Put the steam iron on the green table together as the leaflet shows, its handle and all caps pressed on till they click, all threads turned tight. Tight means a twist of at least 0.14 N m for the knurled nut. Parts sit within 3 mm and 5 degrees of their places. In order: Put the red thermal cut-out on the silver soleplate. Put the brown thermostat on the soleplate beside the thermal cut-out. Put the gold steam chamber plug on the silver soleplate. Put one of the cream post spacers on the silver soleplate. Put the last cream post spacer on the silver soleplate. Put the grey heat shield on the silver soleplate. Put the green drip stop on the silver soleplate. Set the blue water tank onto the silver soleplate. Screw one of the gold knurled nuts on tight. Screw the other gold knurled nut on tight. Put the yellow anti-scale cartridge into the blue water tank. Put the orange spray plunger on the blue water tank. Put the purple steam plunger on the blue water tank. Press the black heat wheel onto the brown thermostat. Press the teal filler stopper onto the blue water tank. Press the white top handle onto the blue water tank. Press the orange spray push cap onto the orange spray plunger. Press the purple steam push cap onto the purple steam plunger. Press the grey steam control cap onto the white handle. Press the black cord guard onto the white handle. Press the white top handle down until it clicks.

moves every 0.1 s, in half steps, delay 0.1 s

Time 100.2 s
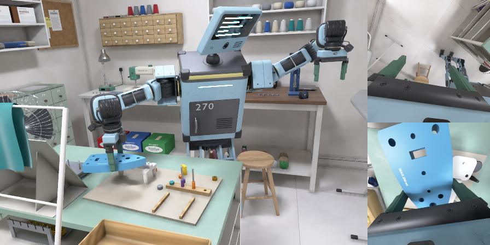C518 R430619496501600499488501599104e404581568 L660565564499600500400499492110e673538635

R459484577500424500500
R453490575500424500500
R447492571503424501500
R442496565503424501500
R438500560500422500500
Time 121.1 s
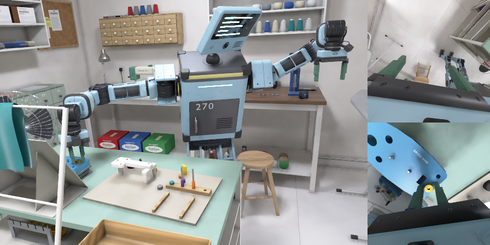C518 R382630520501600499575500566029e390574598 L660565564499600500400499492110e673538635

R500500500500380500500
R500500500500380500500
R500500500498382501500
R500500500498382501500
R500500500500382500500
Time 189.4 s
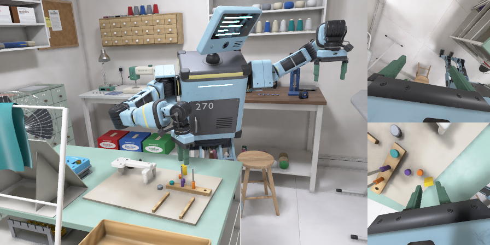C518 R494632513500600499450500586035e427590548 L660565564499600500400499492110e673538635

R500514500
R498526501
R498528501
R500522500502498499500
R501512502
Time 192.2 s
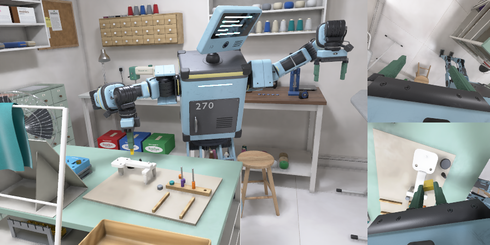C518 R438614517501600500492500600025e396575581 L660565564499600500400499492110e673537635

R372500509501526502500
R370500510500524500500
R370502510498524501500
R372506509499526503500
R375512508501524502500
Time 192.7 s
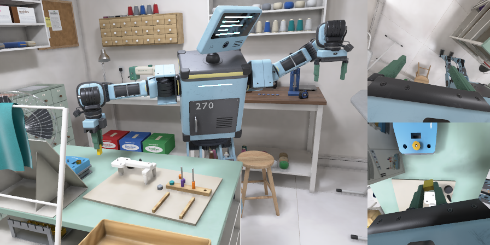C518 R399614521500600500518500598025e390572597 L660565564499600500400499492110e673537635

R388522506500522500500
R410532505498520501500
R446532503499512503500
R478526501501506502500
R497514499
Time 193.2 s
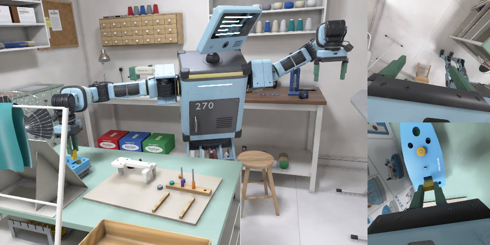C518 R376621523500600500534500594025e390572599 L660565564499600500400499492110e673537635

R502506499
hold
hold
hold
R502504499498498501500
R502508499
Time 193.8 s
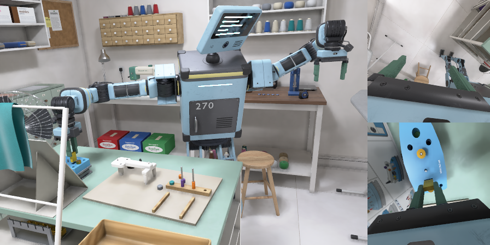C518 R376622522500600500535500594025e390572599 L660565564499600500400499492110e673537635

R501512502
R498512501
R500510500497500499500
R500508500
R498504501500500500500
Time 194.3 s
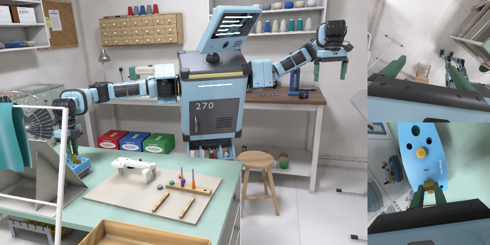C518 R376625522500600498534502594025e389572600 L660565564499600500400499492110e673537635

hold
R500500500
hold
R500508500
R500522500
R500528500
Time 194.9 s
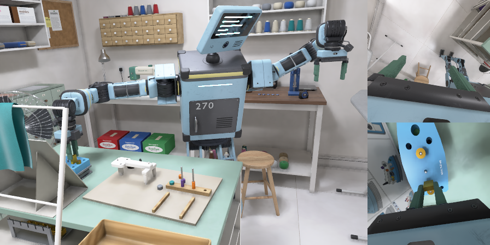C518 R376627522500600498534502594025e390572600 L660565564499600500400499492110e673537635

R500524500
R500516500
hold
hold
R500500500500500500510
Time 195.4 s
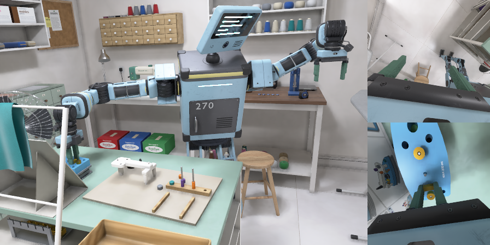C518 R376631522500600499534501594025e390573599 L660565564499600500400499492110e673537635

R500500500500500500507
hold
R500488500
R500470500
R519452493
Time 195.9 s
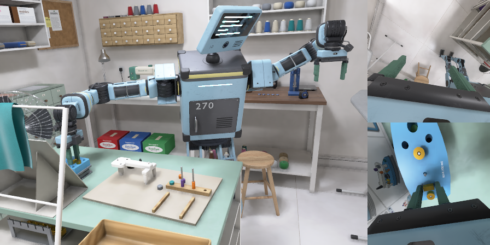C518 R376630522500600499534501594032e390573600 L660565564499600500400499492110e673537635

R551438482500498500500
R586442471500494500500
R609462464502494499500
R622482458502496499500e516508448
R624494457500496500488
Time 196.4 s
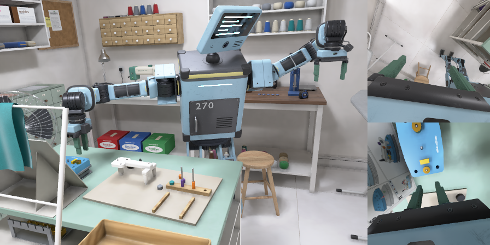C518 R393617517500600499531501595032e391573594 L660565564500600500400500492110e673537635

R624496457500494500500
R624500459502494499500
R624500459502496499500
R626502458500496500500e546510423
R624500459500494500500
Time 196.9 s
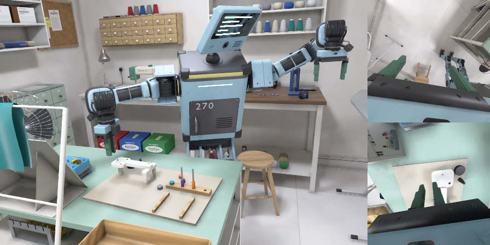C518 R429616504500600500527500596020e401577572 L660565564500600500400500492110e673537635

R624500457
R625500456499496498500
R624500459500494500500
R624500459500494500500e584500430
R626500458500496500500e590494433
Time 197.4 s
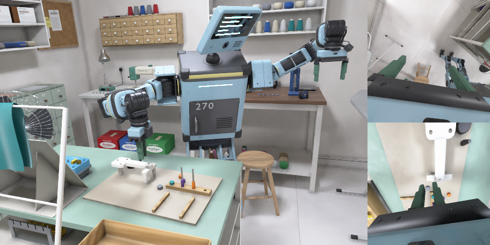C518 R459616494500600500523500597020e416580555 L660565564500600500400500492110e673537635

R626500458499496498500
R624504459500494500500
R616504461500494500500
R605510466
R577514475499498498500
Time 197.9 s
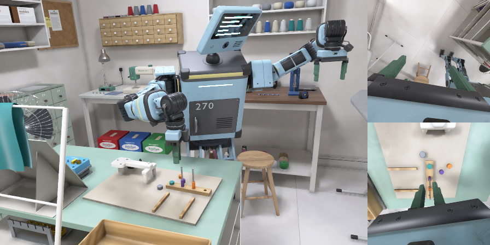C518 R492617482500600501518499598020e443579539 L660565564500600500400500492110e673537635

R540518486
R513516494
hold
hold
hold
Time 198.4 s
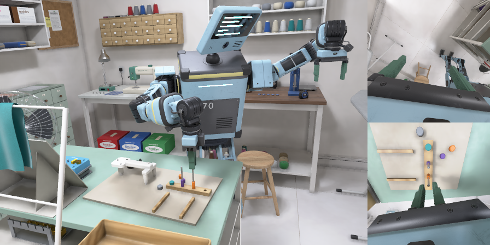C518 R503620478500600500517500598020e453579536 L660565564500600500400500492110e673538635

R498520501
R498542501e495514503
R498554501
R500550500
R500542500
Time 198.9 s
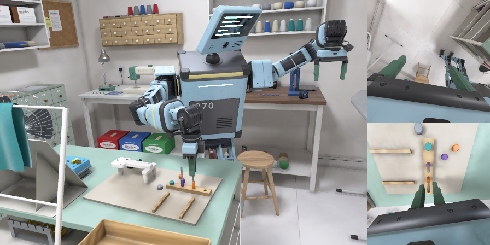C518 R503629479500600500517499598020e452582536 L660565564499600500400499492110e673538635

R500530500
R500516500
hold
hold
R500500500500498500480
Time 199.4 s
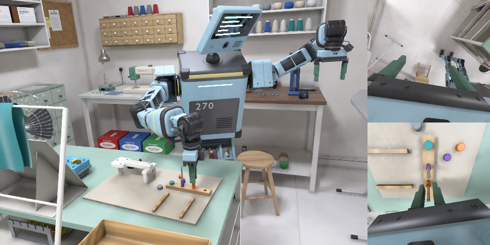C518 R503634479500600500517500598020e452586537 L660565564499600500400499492110e673538635

hold
hold
hold
hold
hold
R500472500
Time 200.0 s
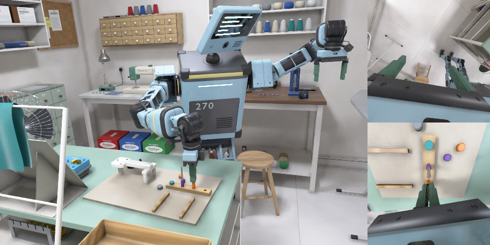C518 R503634479500600500517500599005e452586537 L660565564499600500400499492110e673538635

R500438500
R500400500
R493384503e499438494
R460396514e465446505
R421426529500498500500e422452521
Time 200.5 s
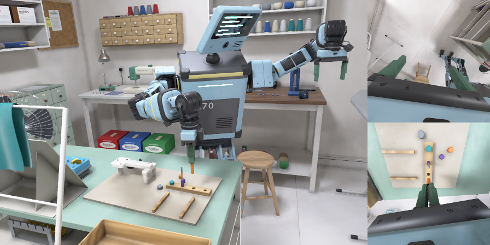C518 R502612479500600500516500599005e452577536 L660565564499600500400499492110e673538635

R393460540e392458538
R380480545e386474549
R378496546503498501500e392496557
R378500546
R380502545
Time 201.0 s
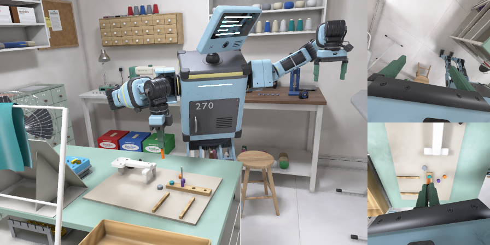C518 R473604491500600500515500599005e427568546 L660565564499600500400499492110e673537635

R378502546500498500500
R378500546
R378502546
R380500545
R380500545503498501500e448494578
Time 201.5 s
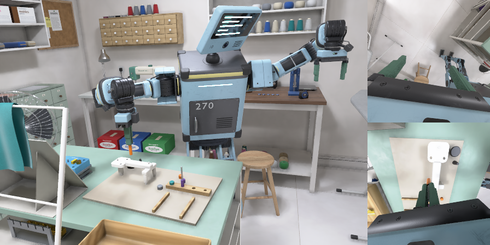C518 R437605505500600499514500599005e402571571 L660565564499600500400499492110e673538635

R380500545
R377500545500498500500
R378502546
R380500545
R380500545501498502500
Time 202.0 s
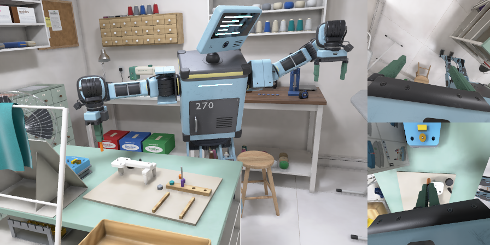C518 R408605516500600500512500599005e393570587 L660565564499600500400499492110e673537635

R380500545
R380502545500498500500
R379504544
R379512544
R385524543499498503500
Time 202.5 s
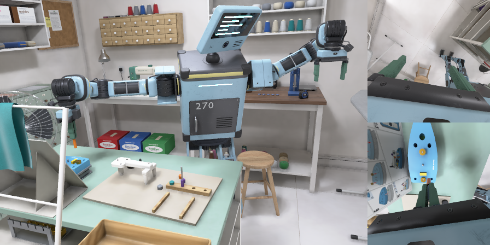C518 R375605528501600500511500599005e389569601 L660565564499600500400499492110e673537636

R404544536
R429558527
R460550514
R485534505
R497518499
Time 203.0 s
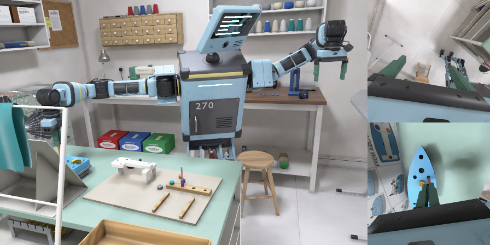C518 R356618536500600500510500600005e388569606 L660565564499600500400499492110e673537636

R502506499
hold
hold
hold
R499504498
R497508499499498498500
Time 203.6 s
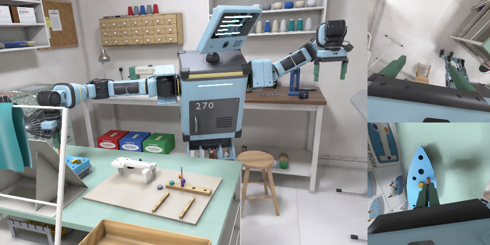C518 R356619536500600500510500600005e388569606 L660565564499600500400499492110e673537635

R498512501
R500512500
R500510500
R500508500
hold
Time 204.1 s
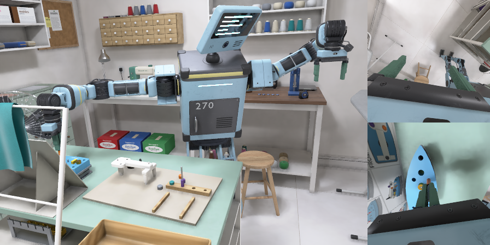C518 R355622536500600499509500600005e388570606 L660565564499600500400499492110e673537635

hold
R500500500
R500512500
R500524500
R500528500
R500522500
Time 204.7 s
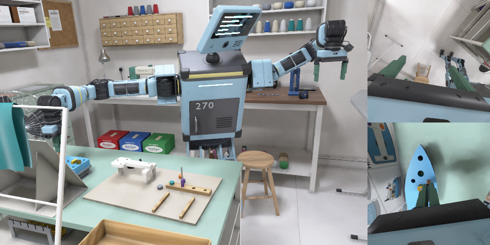C518 R355625536500600499509501600005e388570606 L660565564499600500400499492110e673537635

R500512500
hold
hold
R500500500500500500510
R500500500500500500507
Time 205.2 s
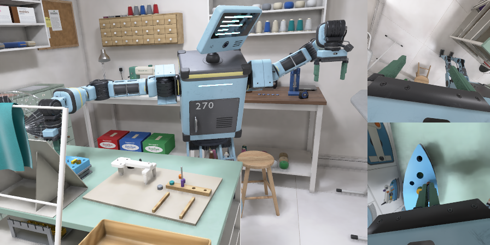C518 R355627536500600499509501600005e388570606 L660565564499600500400499492110e673537635

hold
hold
R500498500
R500480500
R500456500
R500428500
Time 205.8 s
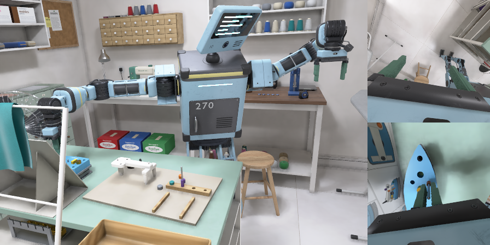C518 R355623536500600499509501600012e388570606 L660565564499600500400499492110e673537635

R509414496
R549430481
R592458465
R615480457
R620490455
